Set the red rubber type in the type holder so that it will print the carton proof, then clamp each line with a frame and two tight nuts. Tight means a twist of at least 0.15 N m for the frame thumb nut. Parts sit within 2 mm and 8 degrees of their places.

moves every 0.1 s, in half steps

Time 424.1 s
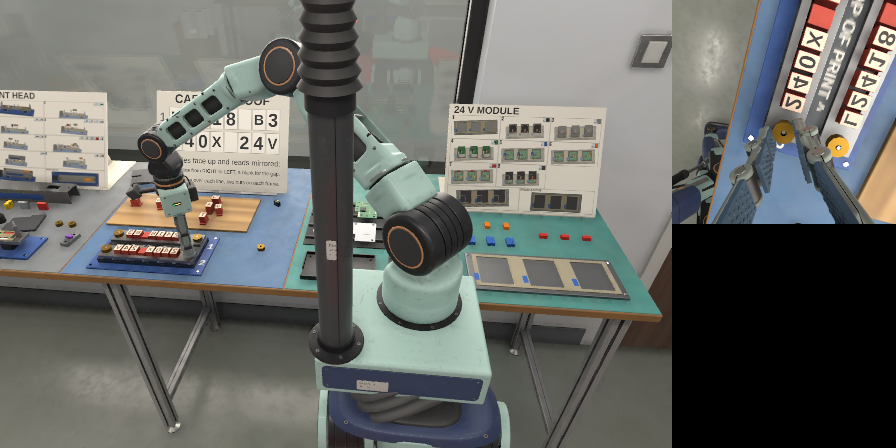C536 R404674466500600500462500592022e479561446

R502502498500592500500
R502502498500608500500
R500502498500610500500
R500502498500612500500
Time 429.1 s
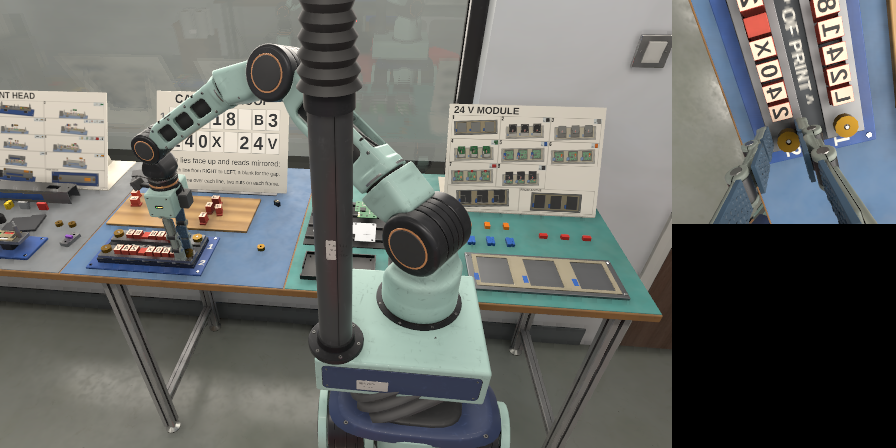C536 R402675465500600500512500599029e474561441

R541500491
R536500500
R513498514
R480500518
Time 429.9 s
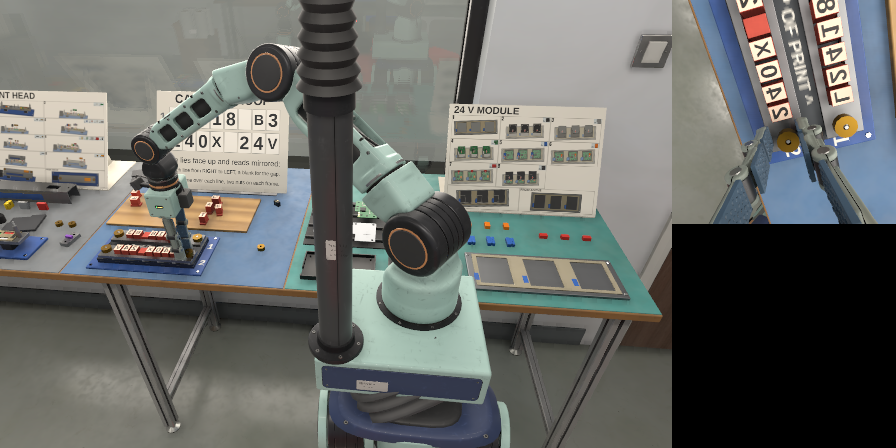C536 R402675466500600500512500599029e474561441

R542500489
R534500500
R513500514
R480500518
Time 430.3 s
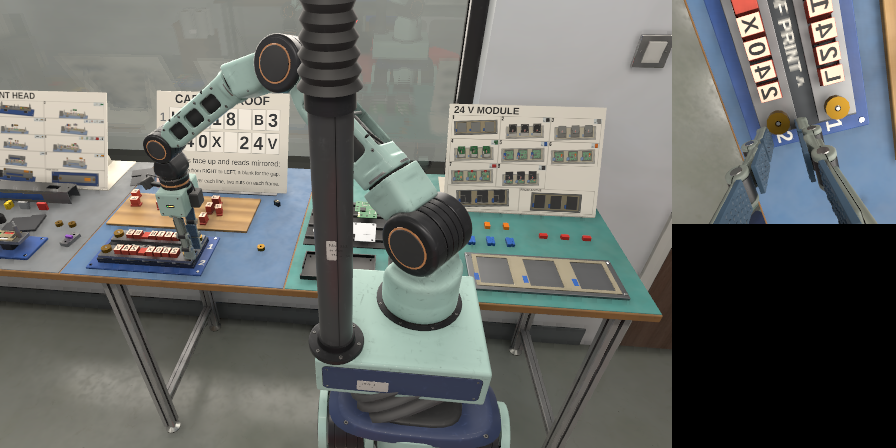C536 R407675466500600500512500599029e478557441

R459500509
R464500498
R490500485
R522500482
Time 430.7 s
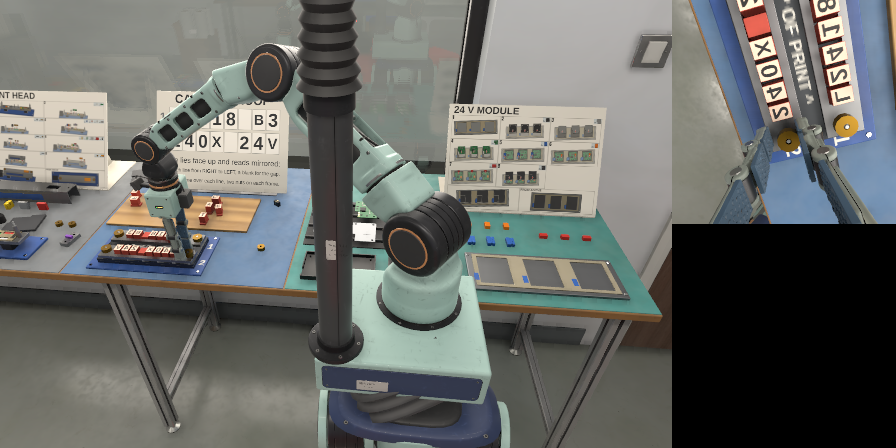C536 R402675465500600500512500599029e474561441

R541500491
R534500500
R513500514
R480500518
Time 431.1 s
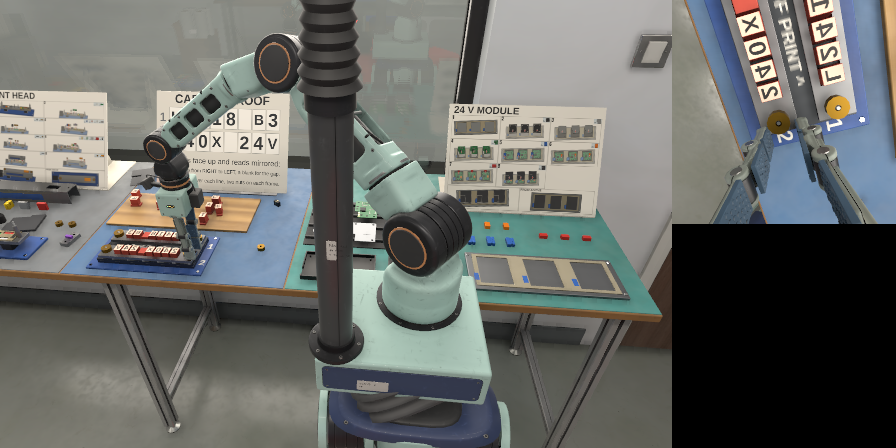C536 R407675466500600500512500599029e478557441

R461500509
R475500503
R503500494
R513500493
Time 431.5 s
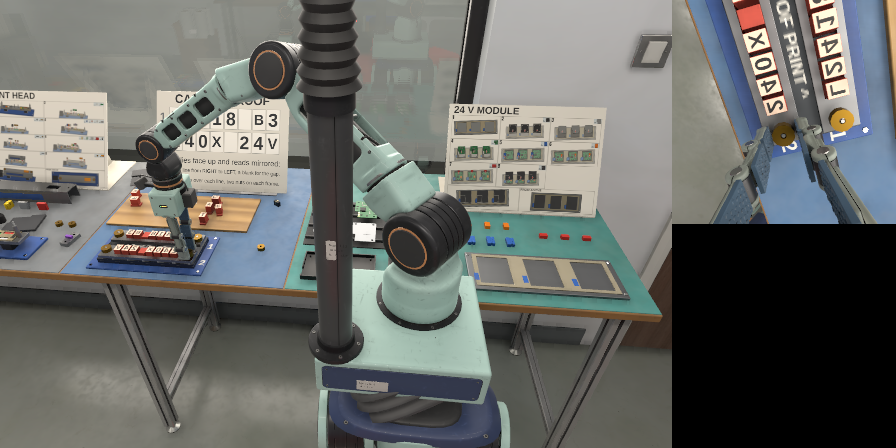C536 R404675466500600500512500599028e475560441

hold
hold
hold
R489500495
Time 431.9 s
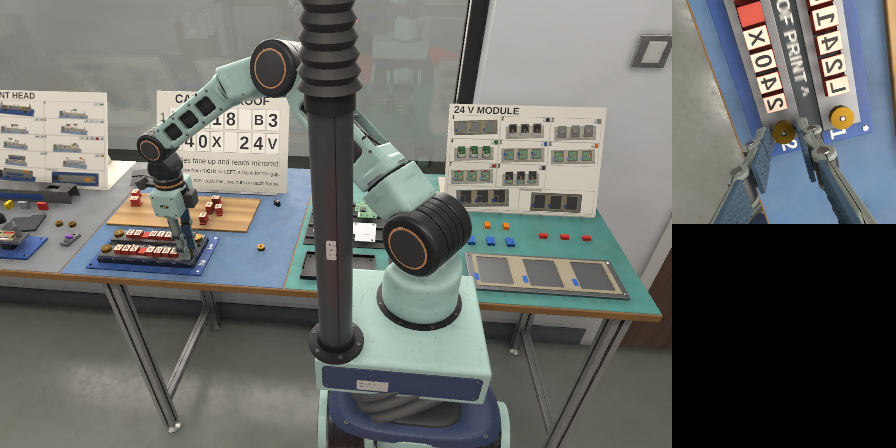C536 R404675466500600500512500599028e476559441

R481500492
R505500491
R533500490
R536500500
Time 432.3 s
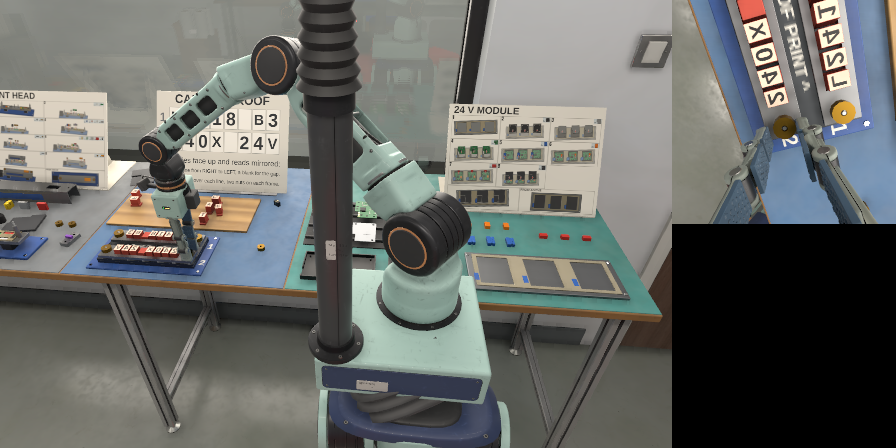C536 R407675465500600501512499599029e476558440

R513500514
R480500518
R459502509
R464500498
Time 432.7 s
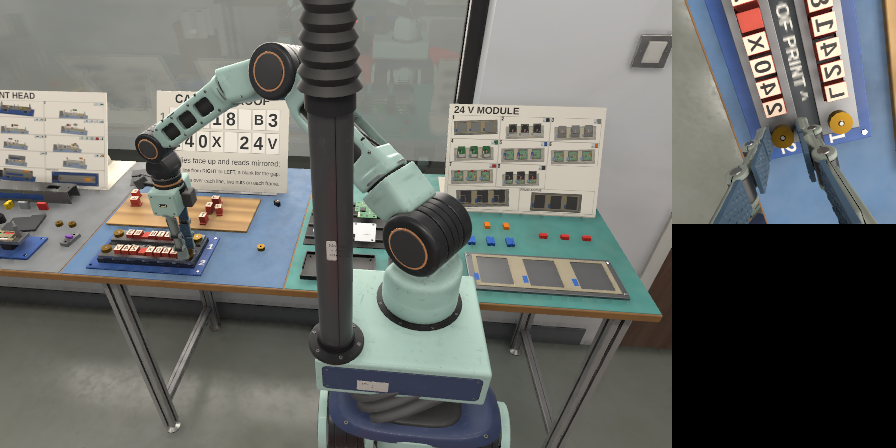C536 R402675467500600500512500599029e475561441

R487500486
R520500482
R542500489
R536500500
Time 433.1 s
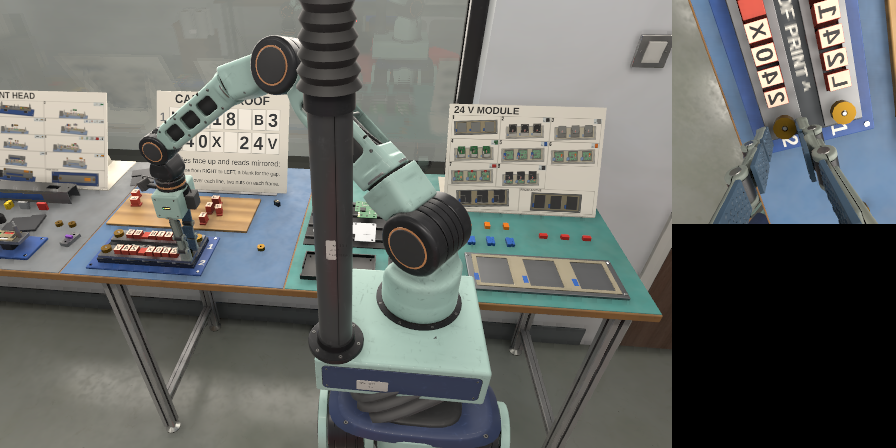C536 R406675465500600501512499599029e476558440

R513500514
R480500518
R461500509
R466500498
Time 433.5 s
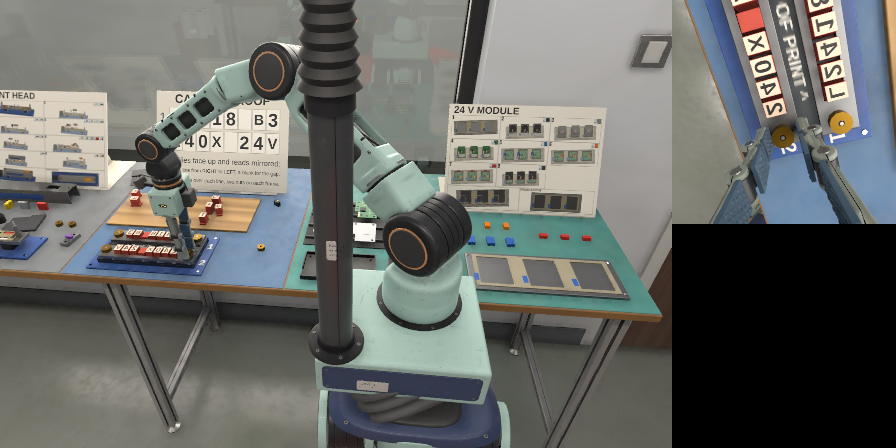C536 R402675467500600500512500599029e475561441

R487500486
R520500482
R541500491
R536500500
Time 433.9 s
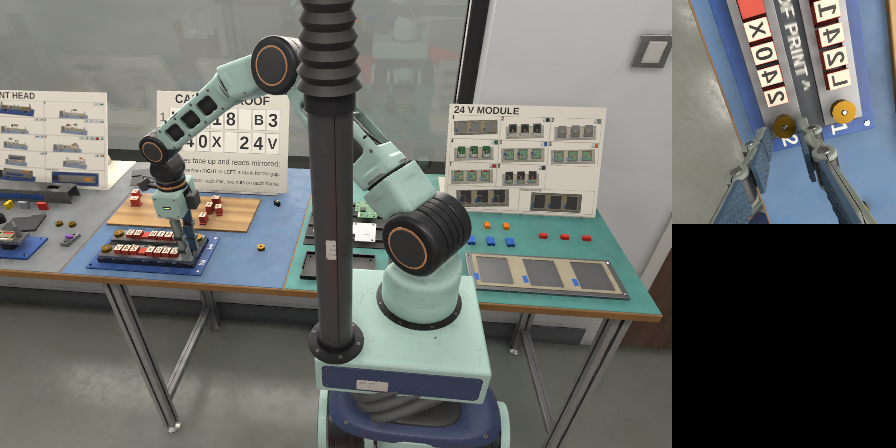C536 R407675465500600500512500599029e476558440

R511498513
R480500518
R459502509
R464500500
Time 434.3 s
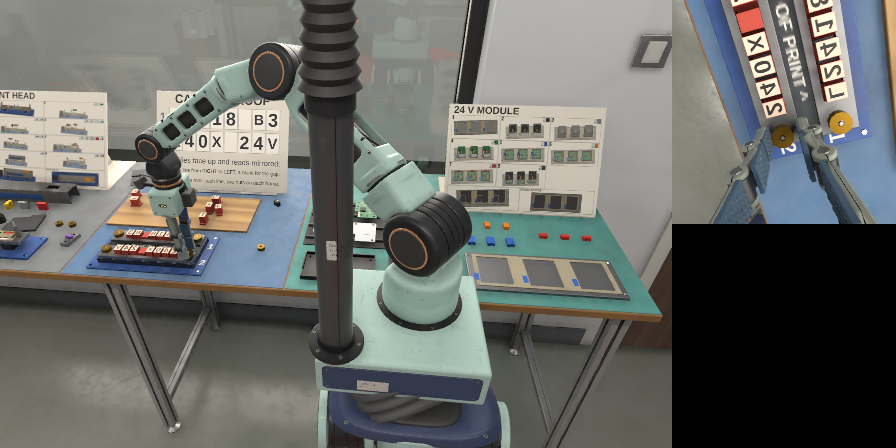C536 R403675467500600500512500599029e475561441

R487500486
R520500482
R542500489
R536500502
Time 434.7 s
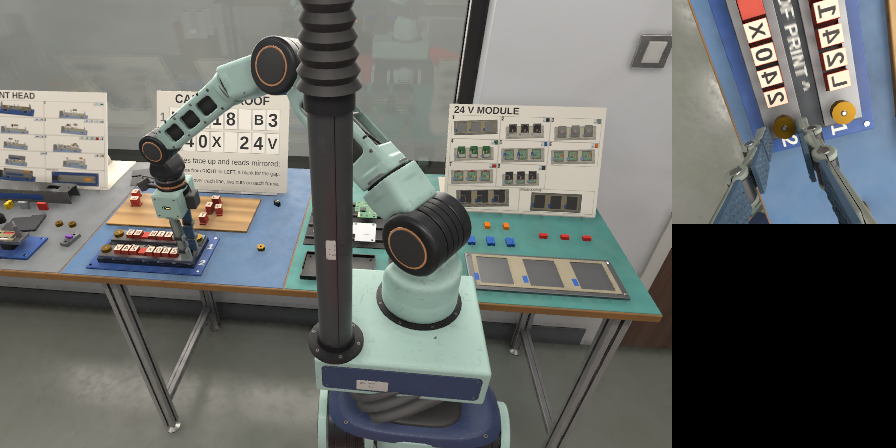C536 R406675465500600500512500599029e476558440

R513500514
R480500518
R459500509
R464500498
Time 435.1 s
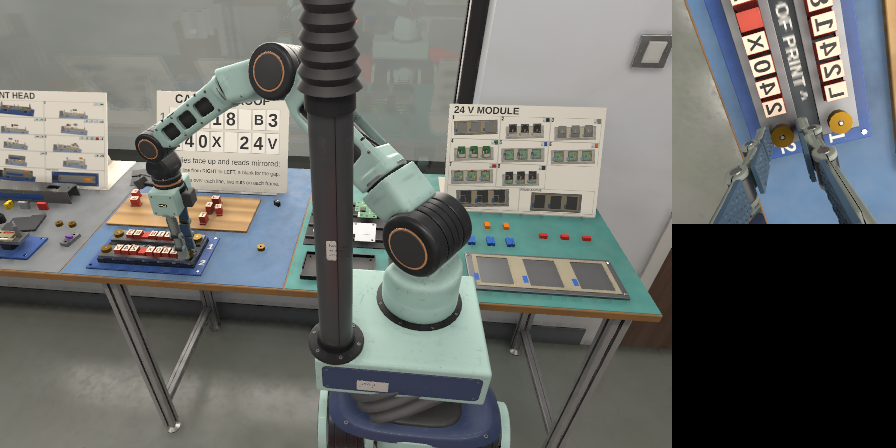C536 R403675467500600499512501599029e475561441

R487500486
R520500482
R542500489
R534500502
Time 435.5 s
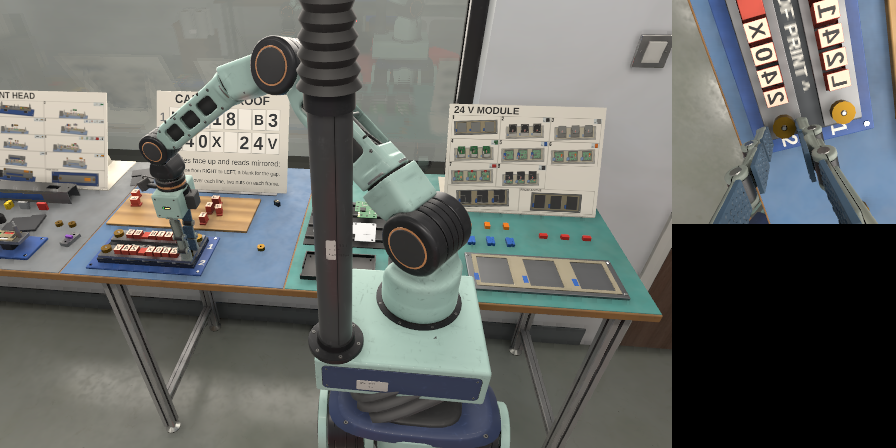C536 R406675465500600501512499599029e476558440

R513500514
R480500518
R461500509500494498500
R477502505502458500500
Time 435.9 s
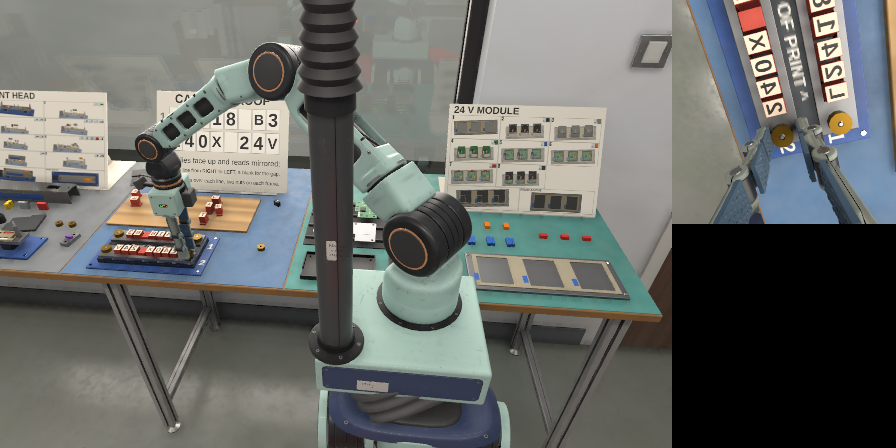C536 R403675467501600500506500600029e475561441

R508502497500420500500
R520502500500402500500
R512502503500404500500
R504502502500440500500
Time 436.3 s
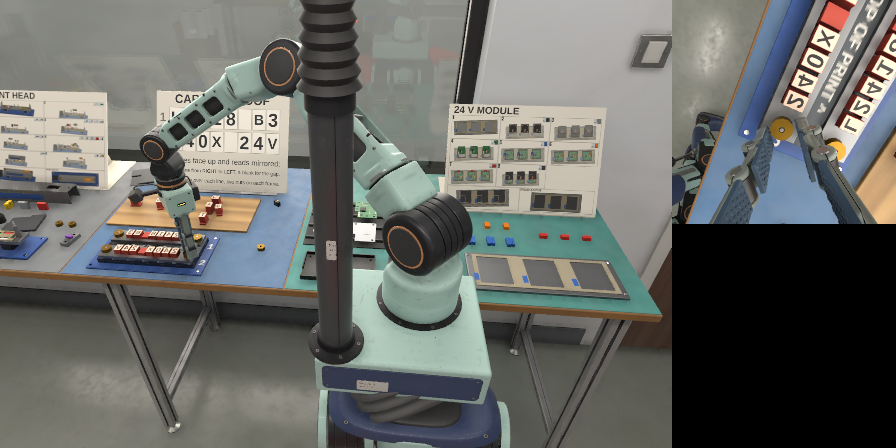C536 R405675467500600500443500582028e479561446

R500500500500480500500
hold
hold
R502500498500520500486
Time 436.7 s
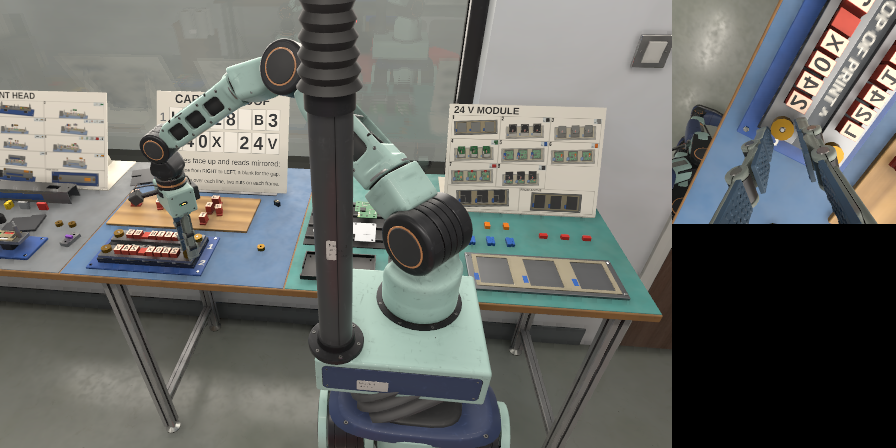C536 R405675467500600500440500580028e479562447

R502500498500540500500
R500500498500548500500
R500500498500548500500
R500500498500546500500
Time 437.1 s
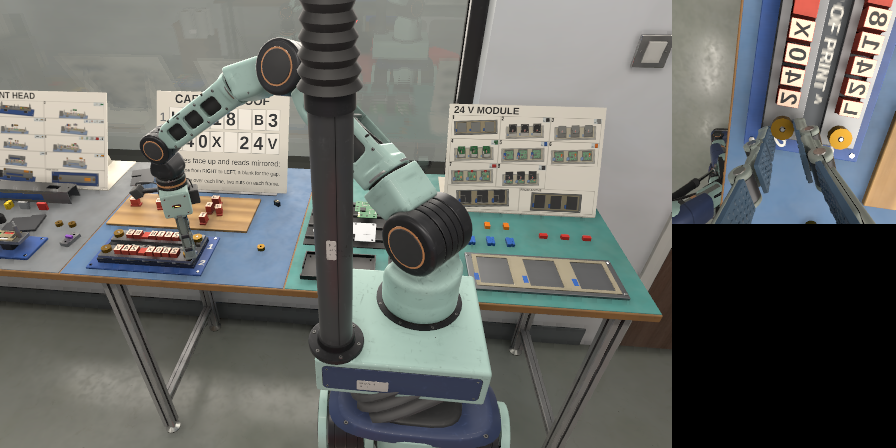C536 R406675466500600500473500596024e478560444

R500500498500546500500
R500500498500548500500
R500500498500548500500
R500500498500546500500
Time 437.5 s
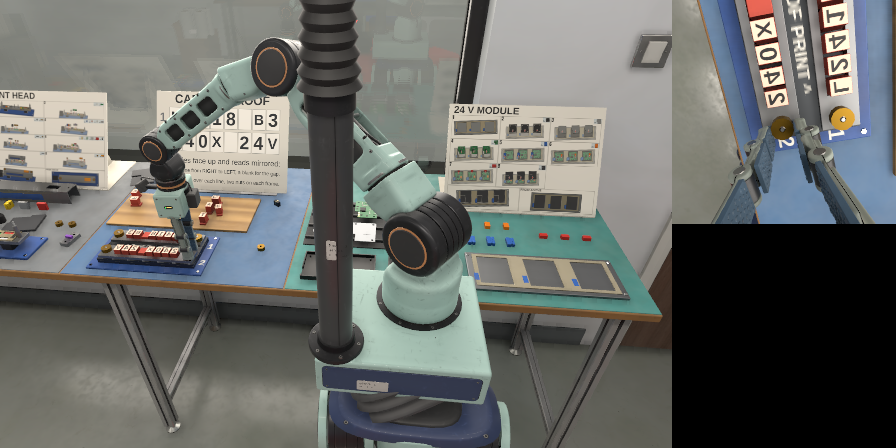C536 R406675466500600500504500600024e476559441

R500500498500546500500
R500500498500536500500
R500500502500482500500
R500500502
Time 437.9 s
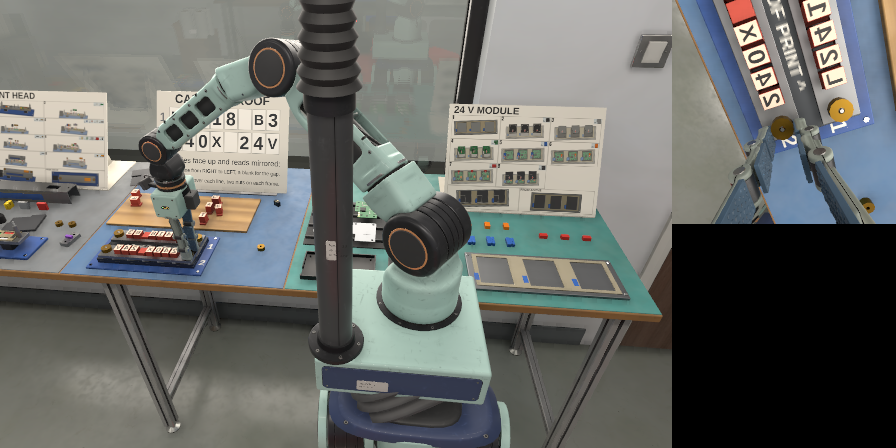C536 R406675466501600500514500599024e476559440

hold
hold
hold
R498500500500516500500
R498500500500532502500
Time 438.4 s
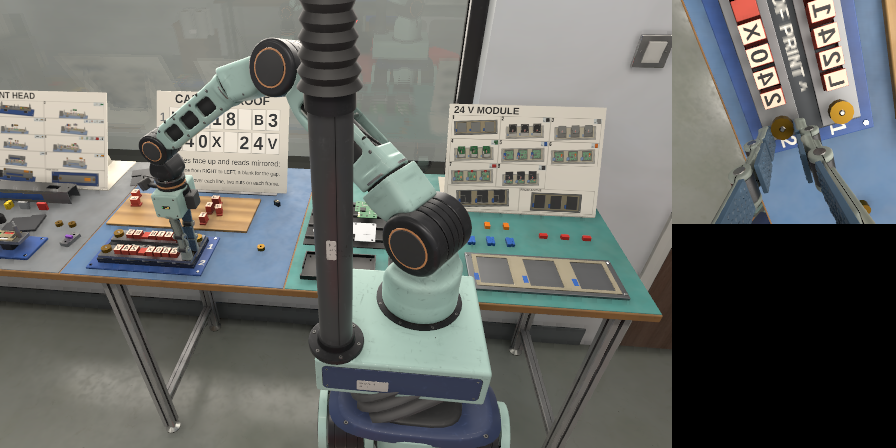C536 R406675466501600500518500598024e475559440

R498500500500538502500
R500500498500536500500
R500500500500524500500
R500500500
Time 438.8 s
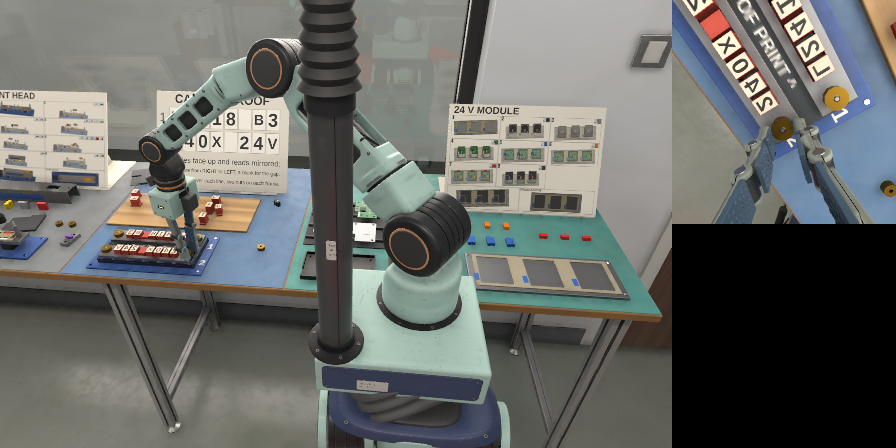C536 R405675465500600500541500591023e475558438

hold
hold
R500500500500516500500
R500500498500532500500
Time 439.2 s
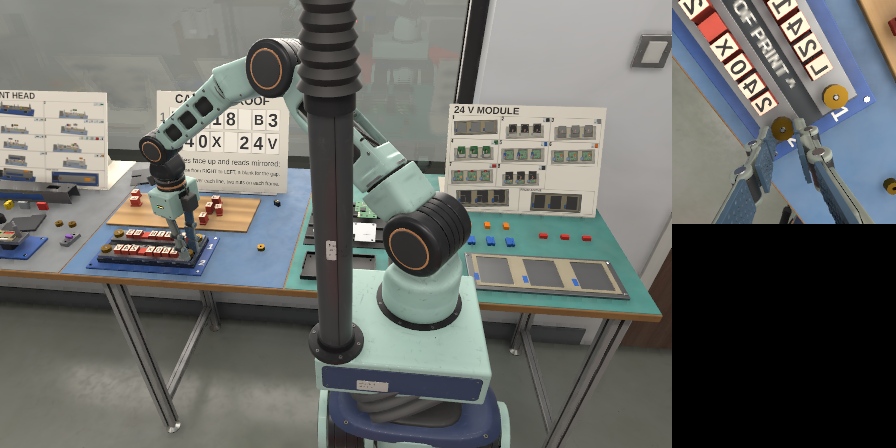C536 R405675465500600500546500589023e475558438

R500500498500524500500
R500500500
hold
R500500500500502500500
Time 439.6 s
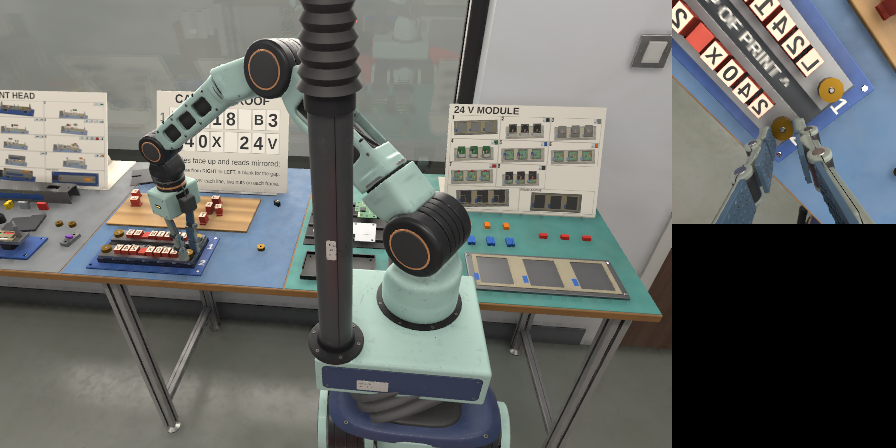C536 R405675465500600500554500584022e474558437

R500500500500506500500
R498500500500520500500
R498500500500530500500
R498500500500524500500
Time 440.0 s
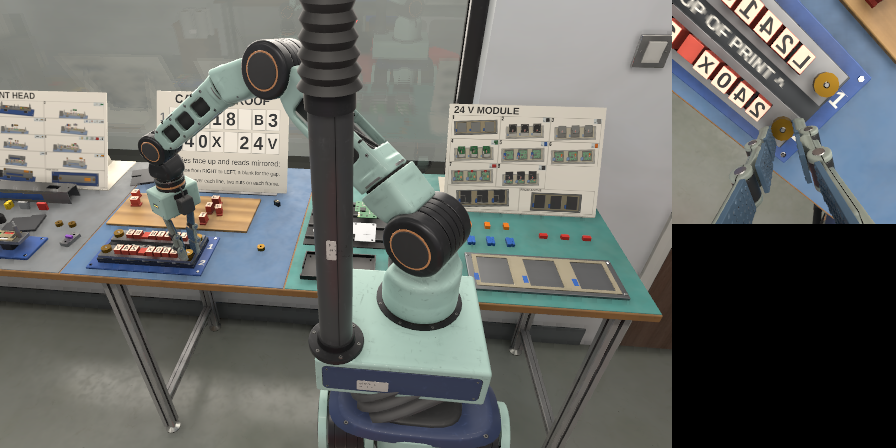C536 R405675465500600500564500577023e473557436

hold
R500500500
hold
R500500500500502500510
R500500500500502500508
